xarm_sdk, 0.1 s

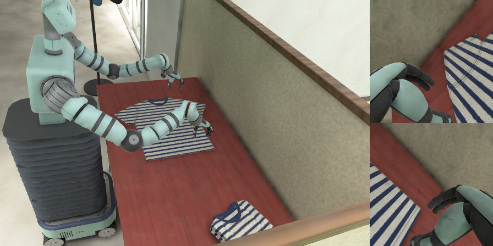R 658 -242 904, -1 0 -100, 100 0 -1, 52, tips 13 7 105, 18 72 106, 3 72 105. L 639 190 902, -1 0 -100, -100 0 1, 53, tips 12 -7 105, 18 -72 106, 4 -72 105. Base. Camera 190 -1164 1818, 29 71 -64, 95 -28 11
right.set_servo_cartesian([657.8, -242.1, 904.0, -179.4, -0.2, 90.0])
right.set_gripper_position(551)
right.move_thumb(12.9, 7.1, 104.8)
right.move_index(17.7, 72.0, 105.8)
right.move_middle(3.5, 71.8, 105.3)
left.set_servo_cartesian([638.7, 190.2, 902.2, 179.7, 0.0, -90.0])
left.set_gripper_position(556)
left.move_thumb(12.4, -6.6, 104.8)
left.move_index(17.7, -72.0, 105.8)
left.move_middle(3.5, -71.7, 105.3)
base.move(0.0, 0.0, 0.0)

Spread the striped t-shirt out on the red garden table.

right.set_servo_cartesian([657.4, -241.9, 884.2, -179.4, -0.2, 90.0])
right.set_gripper_position(554)
right.move_thumb(12.6, 6.5, 104.9)
right.move_index(17.7, 72.2, 105.8)
right.move_middle(3.4, 71.6, 105.3)
left.set_servo_cartesian([638.9, 189.6, 882.6, 179.8, 0.0, -90.0])
left.set_gripper_position(559)
left.move_thumb(12.8, -6.2, 105.0)
left.move_index(17.7, -72.2, 105.8)
left.move_middle(3.5, -71.5, 105.3)
base.move(0.1, 0.0, 0.0)
